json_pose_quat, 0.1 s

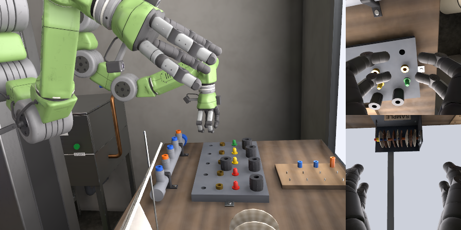R 568 -362 367, 82 0 -57, 0 100 0, 126, tips 18 -74 147, 18 74 147, -18 74 147, -18 -74 147. L 507 224 58, -1 0 -100, 17 99 0, 40, tips 18 28 130, 18 -28 130, -18 -27 130, -18 28 130. Base. Camera 613 -795 409, -22 94 -26, 97 20 -10
{"right": {"position": [0.568, -0.362, 0.367], "rotation": [0.462, 0.000, 0.887, -0.001], "gripper": 0.126, "thumb": [0.018, -0.074, 0.147], "index": [0.018, 0.074, 0.147], "middle": [-0.018, 0.074, 0.147], "ring": [-0.018, -0.074, 0.147]}, "left": {"position": [0.507, 0.224, 0.058], "rotation": [0.006, -0.085, -0.996, 0.001], "gripper": 0.040, "thumb": [0.018, 0.028, 0.130], "index": [0.018, -0.028, 0.130], "middle": [-0.018, -0.027, 0.130], "ring": [-0.018, 0.028, 0.130]}, "base": [0.000, 0.000, 0.000]}

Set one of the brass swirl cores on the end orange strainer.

{"left": {"position": [0.531, 0.223, 0.044], "rotation": [0.000, -0.084, -0.996, 0.001]}}
